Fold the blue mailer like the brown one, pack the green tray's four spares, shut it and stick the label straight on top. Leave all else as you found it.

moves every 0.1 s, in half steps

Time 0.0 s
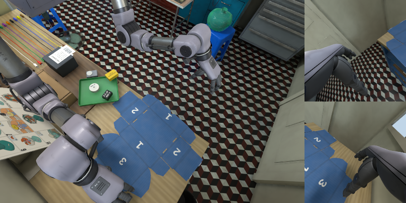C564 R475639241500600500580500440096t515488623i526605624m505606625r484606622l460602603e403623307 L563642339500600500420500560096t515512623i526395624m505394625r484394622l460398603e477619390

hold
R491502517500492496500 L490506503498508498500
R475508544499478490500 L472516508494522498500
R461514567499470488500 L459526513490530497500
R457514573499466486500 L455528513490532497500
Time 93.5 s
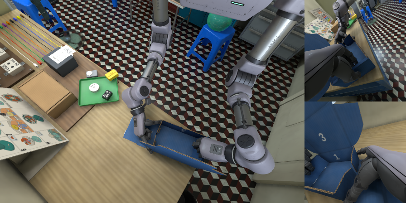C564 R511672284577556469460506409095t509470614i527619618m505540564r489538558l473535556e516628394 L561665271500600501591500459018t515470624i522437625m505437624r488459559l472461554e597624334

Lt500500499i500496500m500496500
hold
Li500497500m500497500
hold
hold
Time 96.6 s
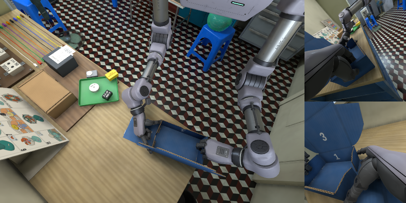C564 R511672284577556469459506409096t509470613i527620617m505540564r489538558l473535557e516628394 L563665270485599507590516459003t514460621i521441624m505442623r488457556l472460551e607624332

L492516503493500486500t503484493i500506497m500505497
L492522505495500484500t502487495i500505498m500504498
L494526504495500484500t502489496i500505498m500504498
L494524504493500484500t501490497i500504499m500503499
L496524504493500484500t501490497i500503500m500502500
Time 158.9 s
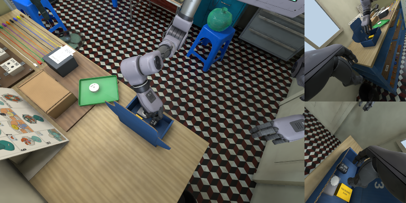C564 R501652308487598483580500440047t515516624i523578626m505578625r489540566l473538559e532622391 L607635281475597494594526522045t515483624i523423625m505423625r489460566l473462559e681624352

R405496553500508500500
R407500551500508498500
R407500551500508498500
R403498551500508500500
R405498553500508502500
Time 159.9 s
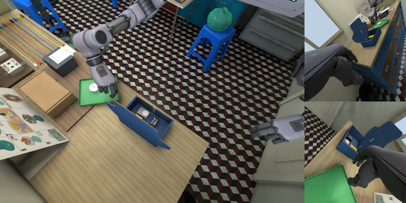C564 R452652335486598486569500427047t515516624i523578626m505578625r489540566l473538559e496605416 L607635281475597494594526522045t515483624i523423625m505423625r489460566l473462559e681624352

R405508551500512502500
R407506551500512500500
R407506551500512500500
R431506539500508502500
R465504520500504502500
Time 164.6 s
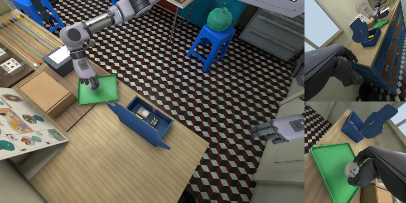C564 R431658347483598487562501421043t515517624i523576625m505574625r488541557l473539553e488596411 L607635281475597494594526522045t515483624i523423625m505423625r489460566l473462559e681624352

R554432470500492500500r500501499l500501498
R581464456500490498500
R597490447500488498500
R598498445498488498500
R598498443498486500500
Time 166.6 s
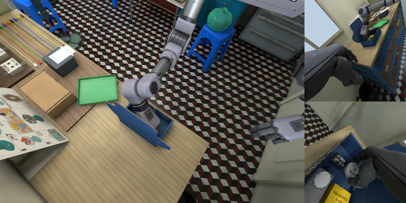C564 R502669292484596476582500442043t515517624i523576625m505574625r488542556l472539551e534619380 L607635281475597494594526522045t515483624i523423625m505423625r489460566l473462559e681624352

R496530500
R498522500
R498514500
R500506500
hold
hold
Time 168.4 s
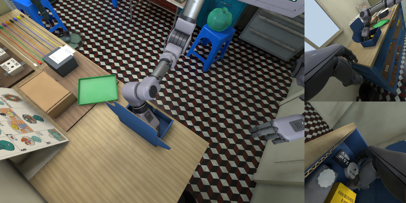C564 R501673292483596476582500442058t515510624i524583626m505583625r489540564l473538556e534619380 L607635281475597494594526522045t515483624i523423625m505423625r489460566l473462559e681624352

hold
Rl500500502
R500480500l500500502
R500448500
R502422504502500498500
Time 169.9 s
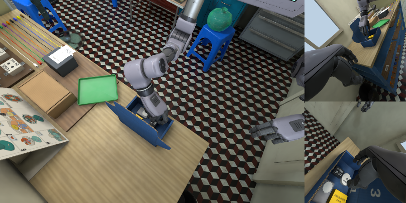C564 R507649302488598483581500442059t515510624i524583626m505584625r489540566l473538559e535621385 L606635281475597494594525521045t515483624i523423625m505423625r489460566l473462559e680624352

B501468478
B501454469
B500447464
B499447464
B500453468
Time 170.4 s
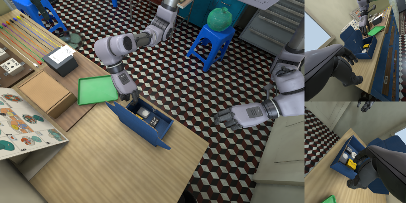C564 R474649327486598484574500433059t515510624i524583626m505584625r489540566l473538559e515621403 L571635295475597497596526511045t515483624i523423625m505423625r489460566l473462559e655624355

B500466476
B500484488
hold
hold
hold
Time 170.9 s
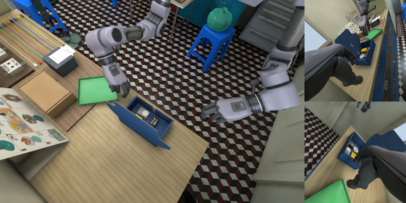C564 R467649333485598485572500430059t515510624i524583626m505584625r489540566l473538559e507621411 L563635298475597498596525507045t515483624i523423625m505423625r489460566l473462559e645624357

hold
hold
hold
hold
hold
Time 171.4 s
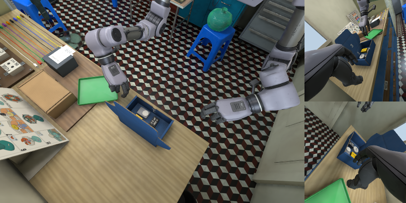C564 R467649333485598485572500430059t515510624i524583626m505584625r489540566l473538559e507621411 L562635298475597498596526508045t515483624i523423625m505423625r489460566l473462559e645624357

R499486492497510490500t500503500i500497500m500497500 L478510496500512500500t500497500i500503500m500503500
R499470482496522478500t500507500i499494500m500494500 L453522491498526502500t500495500i500505500m500505500
R494462478496526472500t500510500i499491500m500491500 L437526488498532504500i499505500m500505500
R494462478496526472500t500511500i499490500m500490500 L439524490498532502500t500496500i500505500m500505500
R501468480494526472500t501500500i500499500m500499500 L443524492498532502500t500496500
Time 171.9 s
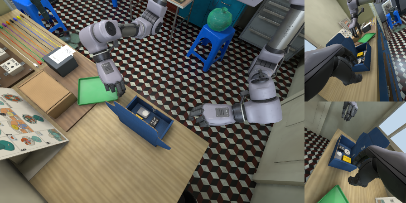C564 R467642329501599483556485418038t515520624i523573626m505573625r489540566l473538559e503620412 L550640297473596503595527485033t515478624i523429626m505430625r489460566l473462559e629626353

R500466478494526472500t501504499i500497499m500498499r500500499l500500499 L441524492498534502500t500490499i500506499m500505499r500500499
R497464480494526474500t500499500i500498500m500499500r500500501l500500501 L441526490498532502500t500501500i500501500m500501500r500500501
R496464478494526474500t500504500i500495500m500496500r500500501l500500501 L441524488498532502500t500498500i500501500m500501500r500500501
R501466480494528472500t500503500i500496500m500496500r500500501 L443526490498532502500t500503500i500498500m500498500r500500501
R499466480496526472500t500504500m500496500 L443524490498530502500t500501500m500499500
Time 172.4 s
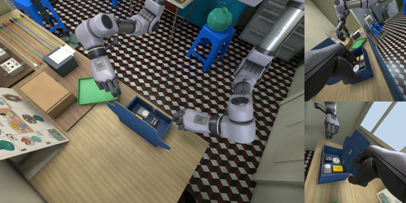C564 R467633323520595476529471409032t515523624i522569625m505571625r489540567l473538560e499619413 L535647294473596510586529457028t515475624i522432625m505431625r489460566l473462559e609623345

R499468482496526474500m500499500r500500499l500500499 L443526490498530502500
R499466480494526474500t500507499i500496500m500498500r500500498l500500498 L445524490498530502500
R501468480494526474500t500501500i500500501r500500499l500500499 L466514494498518502500
R501466480494526472500t500502500i500499500
R501468482494526472500t500498501i500502500r500500501l500500501
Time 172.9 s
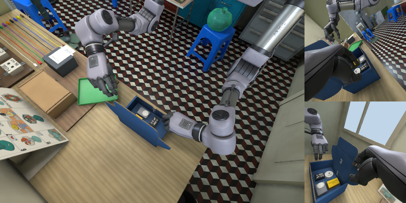C564 R468623318535587465499463407026t515527624i522567625m505568625r489540565l473538559e498619414 L526651293473595513577530443030t515476624i522431625m505431625r489460566l473462559e596618339

R501468482494526472500 L502500500500500500500
R499466480496526474500i500501500
R501466480496526474500
R501466480494526474500
R501468482494526474500
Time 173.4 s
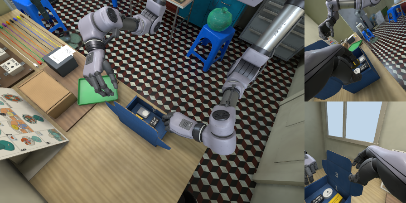C564 R468615313545576453472463412028t515525625i522568625m505568625r489540566l473538560e501620413 L526651293473595513577530443030t515476624i522431625m505431625r489460566l473462559e596618339

R501470482496526474500
R504474478496526474500
R514488469496522478500
R522504464497518482500
R518508473
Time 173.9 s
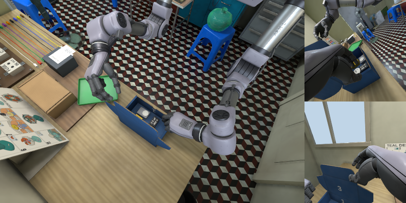C564 R471610304549564441445469422028t515525625i522568625m505568625r489540566l473538560e510621408 L526651293473595513577530443030t515476624i522431625m505431625r489460566l473462559e596618339

hold
R498500500500500500500
hold
Rt500503500i500498500m500499501 L500504500t500499500m500501500
R500500500500502500500t500502500 L498528502t500496500i500504500m500504500
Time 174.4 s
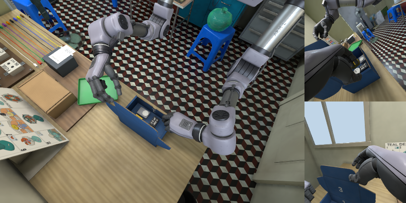C564 R471610304549564440445469422026t515527625i522568625m505568625r489540566l473538560e511621406 L526652293473595513577530443029t515475624i522431625m505431625r489460566l473462559e596618339

R500502500t500506499i500497500m500498500r500500499l500500499 L494554504t501490498i500504499m500504499r500500499
R507512491t500502500i500499500r500499500l500500499 L494564504t500500501i500500501m500501500
R517522481t500502499i500499499m500498499r500499500l500499500 L498554500t500500501i500501501m500501501
R522526474t500506499i500497499m500496499r500500499l500500499 L500532498t501489497i500506499m500506498r500500499l500500499
R520526475t499500500i500500501m500500501r500501500l500500501 L502510500498502498500t499500500i500502500m500501500r500500501l500500501
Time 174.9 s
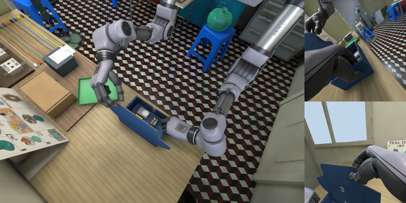C564 R474614301548564440444469423019t515531624i522565625m505565625r489540566l473537559e516621404 L525664294473595514577530443019t516470624i522435625m505436625r489460565l473462559e595617339

R513516485t500504499i500498500m500499500r500501500l500501500 L500500500t499502500r500500501
Rt500497501i500500501r500500501l500500501 L498498500500500500500t499507502l500500501
R500500500 L498500500t500503501i500499500
hold
Rt500501500i500497499 Lt500497500i500503500m500501500
Rt500505500i499494500m500496501 Lt500493500i500505500m500504500
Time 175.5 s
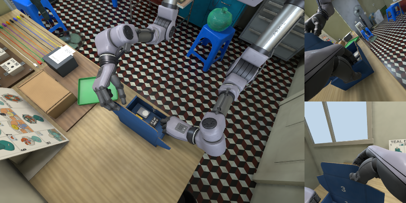C564 R476616299548564440444469423019t515530625i522564626m505564625r489540566l473537560e518621403 L525664294474596513577529443022t515472625i522435625m505435625r489460566l473462560e595617339

Ri499494500 Li499505500
Rt500505500i500495500m500495500 Lt500494500i499506500m500505500
Rt500505500i499493500m500494500 Lt500499500i499506500m500505501
Rt500505500i499494500m500494500 Li499506499m500505500
R498500500t500505500i499494500m500495500 Li499506500m500505500
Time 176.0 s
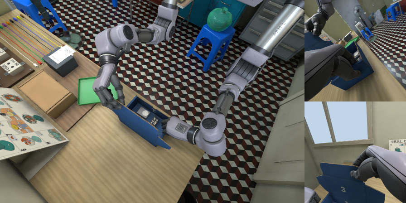C564 R476616299548564440444469423003t515537625i521555626m505556626r489540566l473537560e518621403 L525664294474596513577529443009t515467625i521444626m505442626r489460566l473462560e595617339

Rt500500499i500497499m500494500 Li500501499m500506499
Rt501511495i499491496m500495497r500500499l500500499
Rt502523490i499485493m500491494r500500497l500500497 Lt501486496i499507497m500504497r500500499l500500499
Rt504534484i499485492m500489492 Lt503474490i499513495m500509494r500500497l500500497
Rt504532485i499486493m500492495r500500497 Lt504466485i499518493m500514492
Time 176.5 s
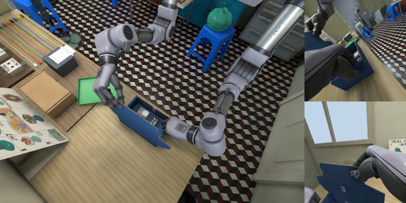C564 R476616299548564440444470423000t515539624i521552626m505550623r489540564l473537557e518621403 L525664294474596513577529443005t514466624i521445625m505445625r489460565l473462559e595617339

Ri499483492m500490494r500500497l500500498 Lt505469486m500514492r500500497
Rt503529486l500500498 Lr500500497l500500498
Rt503528486r500500497l500500498 Lr500500497l500500498
Rr500501497l500500498 Lr500500497l500500498
Lr500500497l500500498
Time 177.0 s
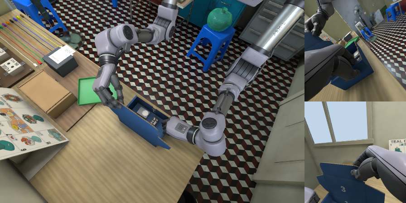C564 R476616299548564440444469423000t515540624i521553626m505551623r489540560l473537555e518621403 L525664294474596513577529443004t514464624i521445626m505445625r489460561l473462555e595617339

Rr500501497l500501498
Lr500499498l500499498
hold
Rr500501499l500501499
R500498500 Lr500499499l500499498
hold
Rr500501500l500501499
Lr500499499l500499499
R502500504492500505500 L500504500
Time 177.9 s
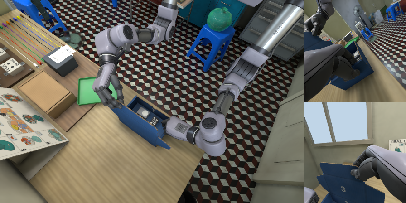C564 R476616299548564440444469423000t515540624i521553626m505551623r488543556l472540551e518621403 L525664294474596513577529443004t514464624i521445626m505445625r488458557l472460551e595617339

R507500512481500513500 L500510500
R514502521473500520500 L500516500
R516502523471500520500 L500520502
R516504523469500520500 L500522502
R516506523469500520500
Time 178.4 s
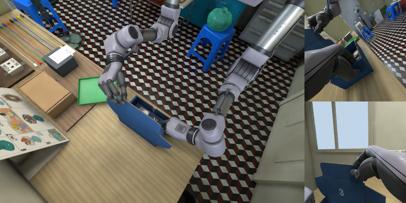C564 R479616302539556427451445432000t516541624i521554626m505551623r488543556l472540551e523625413 L525665293473596513576529443003t515462623i521444626m505443625r488458556l472460550e595617338

R516508525469498522500
R516510525469498522500
R516512523469500520500t502527487i498480491
R513514519471500520500
R513516517471500520500
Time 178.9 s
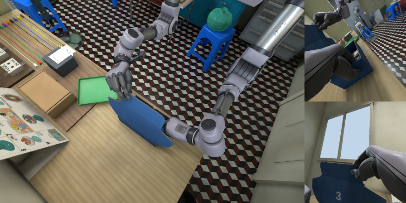C564 R482618308529541414464421450000t516541623i521555626m505550623r488543556l472540551e524628425 L525665293473596513576529442003t515462623i521444626m505443625r488458556l472460550e595617338

R513520515469498522500
R511520511473498520500
R506520506479498515500
R504522502483498511500
R502522500485500511500t501525488i498478490
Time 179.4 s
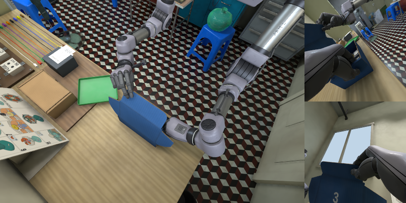C564 R484621310525527407476409467000t516542623i521555626m505551624r488543556l472540551e516627432 L525665293474596513576529442003t515462623i521444626m505443625r488458556l472460550e595617338

R502526498485500511500
R500534494485500513500
R495538490487498511500t501524489m500486492
R491536487492498507500
R493528488
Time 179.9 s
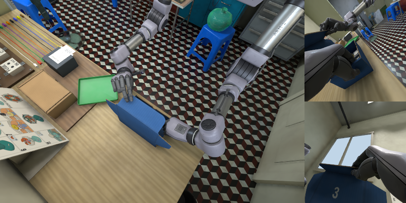C564 R483627309522516404486403481000t514541624i521552626m505554624r488543556l472540551e511626427 L525665293474596513576529442003t515462623i521444626m505443625r488458556l472460550e595617338

R498518494t504527487i499483492
hold
hold
R502522500508500495500t504521491i499488495m500487494
R500532498512500493500t501507497i500496498m500495498
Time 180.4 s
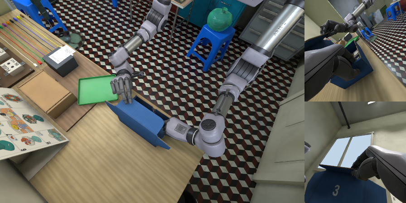C564 R482628308522516404485403481000t513540624i521551625m505556625r488543556l472540551e511626426 L525665293474596513576529442003t515462623i521444626m505443625r488458556l472460550e595617338

R495538492t500499500i500501500m500499500
R491540485
R488538479t501499500m500494497
R488536479t501500500i500500499m500492496
R488534479t502499499i500502499m500491495
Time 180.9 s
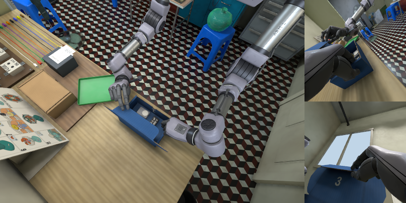C564 R479635305522518404483404479010t512537624i521554626m505569629r488543556l472540551e507624420 L525665293474596513576529442003t515462623i521444626m505443625r488458556l472460550e595617338

R489530481t503495499i501509499m500491494r500499503l500499502
R491520487t503490499i501512500m500494494r500499505l500498505
R498508496t502491501i501510501m500498496r500499505l501498506
R509484511m500500498r500499505l500499505
R518460525t500499501m500500499r500499505l500500504
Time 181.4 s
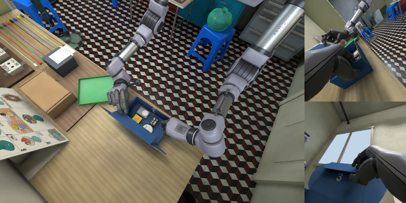C564 R478639301522519404483404477023t515527624i522565625m505566623r488542561l473538556e506623417 L525665293473596513576529442003t515462623i521444626m505443625r488458556l472460550e595617338

R514438521r500499504
R507428510m500501501
R500450502r500499501
R500482502m500501502
Rm500500502
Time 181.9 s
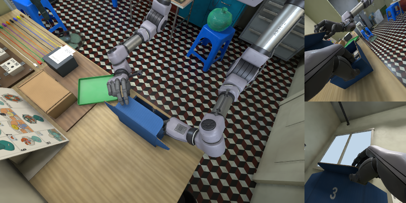C564 R480625305522520405483404476024t515527625i522566626m505567624r489540566l473538559e510625424 L525665293473596513576529442003t515462623i521444626m505443625r488458556l472460550e595617338

Rm500499501
hold
hold
hold
R500502502
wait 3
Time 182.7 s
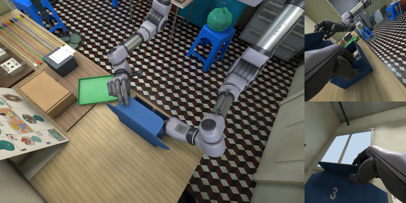C564 R480625305522519404483404477024t515527625i522566626m505566625r489540566l473538559e510625424 L525665293473596513576529442003t515462623i521444626m505443625r488458556l472460550e595617338

R487492545t500497500i500503500m500503500 Lt502486495i499510497m500508497
R478480588t500494500i501507500m500506500 Lt499500500i500501500m500501500
R483458599t500491500i501509500m500509500 L500514506t500501500i500500499m500500499
R496432581t500490500i501509500m500509500 L500508506t500501500
R504418552502496500500 L500500502i500499500m500499500
